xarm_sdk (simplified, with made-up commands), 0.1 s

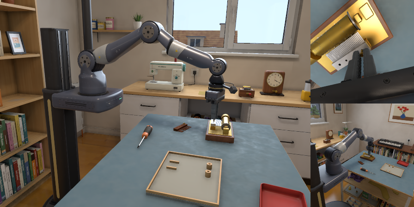R 705 -21 95, 0 1 -100, -25 -97 -1, 8. Base. Camera 779 -1085 422, -31 92 -26, 95 32 2
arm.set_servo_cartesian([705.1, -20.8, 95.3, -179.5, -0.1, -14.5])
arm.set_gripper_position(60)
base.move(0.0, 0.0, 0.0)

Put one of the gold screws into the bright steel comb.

arm.set_servo_cartesian([703.3, -19.6, 89.4, -179.5, -0.1, -14.5])
arm.set_gripper_position(2)
base.move(0.0, 0.1, 0.0)
